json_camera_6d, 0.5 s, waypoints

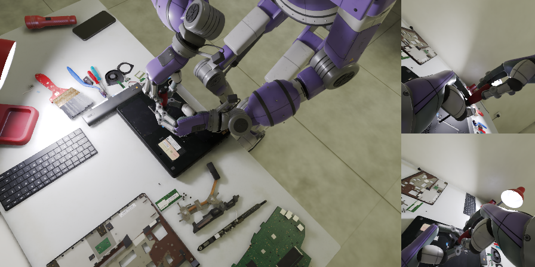R -95 -103 755, -8 49 87, -90 34 -28, 15, tips 16 34 123, 24 63 125, 7 65 124, -10 38 58. L -109 -79 799, -80 -56 24, 60 -67 45, 8, tips 16 -31 124, 21 -54 125, 4 -54 125, -9 -34 99. Base. Camera 788, 8 -45 -89
{"right": {"position": [-0.095, -0.103, 0.755], "rotation": [0.437, 0.799, -0.412, -0.895, 0.344, -0.283], "gripper": 0.015, "thumb": [0.016, 0.034, 0.123], "index": [0.024, 0.063, 0.125], "middle": [0.007, 0.065, 0.124], "ring": [-0.010, 0.038, 0.058]}, "left": {"position": [-0.109, -0.079, 0.799], "rotation": [0.091, -0.496, -0.863, 0.598, -0.666, 0.446], "gripper": 0.008, "thumb": [0.016, -0.031, 0.124], "index": [0.021, -0.054, 0.125], "middle": [0.004, -0.054, 0.125], "ring": [-0.009, -0.034, 0.099]}, "base": [0.000, 0.000, 0.000]}

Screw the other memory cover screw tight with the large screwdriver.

{"right": {"position": [-0.097, -0.105, 0.754], "rotation": [0.745, 0.608, -0.273, -0.662, 0.627, -0.411], "gripper": 0.040, "thumb": [0.015, 0.018, 0.124], "index": [0.024, 0.075, 0.126], "middle": [0.007, 0.076, 0.125], "ring": [-0.010, 0.039, 0.062]}, "left": {"position": [-0.109, -0.079, 0.799], "rotation": [0.092, -0.495, -0.864, 0.597, -0.667, 0.446], "gripper": 0.008, "thumb": [0.016, -0.031, 0.124], "index": [0.021, -0.055, 0.126], "middle": [0.004, -0.054, 0.124], "ring": [-0.010, -0.034, 0.099]}, "base": [0.000, 0.000, 0.000]}
